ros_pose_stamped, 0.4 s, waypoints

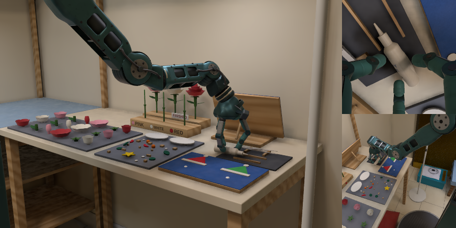R 613 -90 36, 0 1 -100, -70 72 0, 46, tips 0 -31 153, 27 16 152, -27 16 152. Base. Camera -219 -875 387, 59 78 -21, 79 -61 -2
pose: {position: {x: 0.6134, y: -0.0904, z: 0.0357}, orientation: {x: -0.375, y: 0.927, z: 0.003, w: 0.001}}
gripper: {position: 0.0460}
thumb: {thumb_x: 0.0000, thumb_y: -0.0313, thumb_z: 0.1525}
index: {index_x: 0.0270, index_y: 0.0156, index_z: 0.1522}
middle: {middle_x: -0.0272, middle_y: 0.0157, middle_z: 0.1525}
base: {forward: 0.0000, left: 0.0000, turn_left: 0.000}

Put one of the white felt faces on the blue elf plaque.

pose: {position: {x: 0.6023, y: -0.0373, z: 0.0806}, orientation: {x: -0.375, y: 0.927, z: 0.004, w: 0.001}}
gripper: {position: 0.0577}
thumb: {thumb_x: 0.0000, thumb_y: -0.0393, thumb_z: 0.1525}
index: {index_x: 0.0340, index_y: 0.0196, index_z: 0.1522}
middle: {middle_x: -0.0342, middle_y: 0.0197, middle_z: 0.1525}
base: {forward: 0.0001, left: 0.0000, turn_left: 0.000}
